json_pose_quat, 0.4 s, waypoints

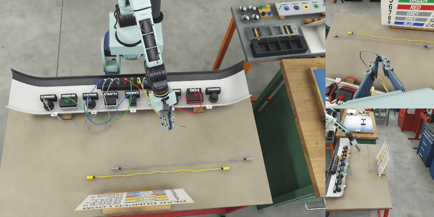R 540 156 158, 44 18 -88, 40 -91 1, 14. Base. Camera 1012 35 1397, -41 7 -91, 7 100 5
{"arm": {"position": [0.540, 0.156, 0.158], "rotation": [0.046, -0.948, -0.201, -0.241], "gripper": 0.014}, "base": [0.000, 0.000, 0.000]}

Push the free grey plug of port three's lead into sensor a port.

{"arm": {"position": [0.443, 0.286, 0.159], "rotation": [0.032, -0.944, -0.098, -0.313], "gripper": 0.000}}
